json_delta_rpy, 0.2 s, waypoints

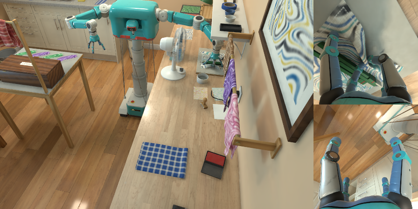R 373 -257 1025, 0 0 -100, 1 100 0, 126, tips 0 -73 123, 72 0 123, 0 72 123, -72 0 123. L 313 765 941, 1 0 -100, 100 0 1, 0, tips 0 7 120, 77 0 122, 0 -5 119, -82 0 120. Base. Camera 1994 627 2011, -71 -15 -69, -20 98 -1

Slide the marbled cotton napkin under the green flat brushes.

{"right": {"position": {"x": -0.3, "y": -0.1, "z": 0.3}, "index": {"index_x": -0.1, "index_y": 0.0, "index_z": 0.0}, "middle": {"middle_x": 0.0, "middle_y": -0.1, "middle_z": 0.0}, "ring": {"ring_x": 0.1, "ring_y": 0.0, "ring_z": 0.0}}, "left": {"position": {"x": -2.4, "y": -0.7, "z": 8.4}, "thumb": {"thumb_x": 0.0, "thumb_y": -8.6, "thumb_z": -5.5}, "index": {"index_x": 0.1, "index_y": 0.0, "index_z": -0.1}, "middle": {"middle_x": 0.0, "middle_y": 13.2, "middle_z": -8.9}, "ring": {"ring_x": -3.2, "ring_y": 0.0, "ring_z": -2.4}}}
